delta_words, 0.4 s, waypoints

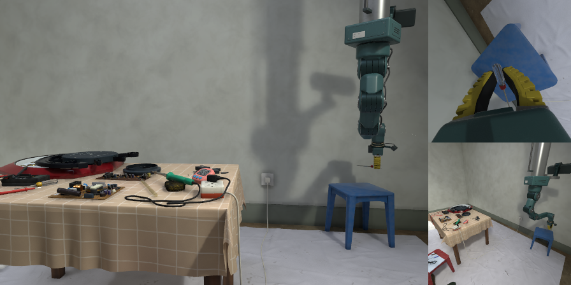R 945 318 1727, 15 95 26, -40 30 -86, 14. Base. Camera 781, 0 10 100, 100 1 0

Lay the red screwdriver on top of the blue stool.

R left 35 down 82 away 8 tipnear 7 ccw 4 tipleft 4 close 3 B500500500
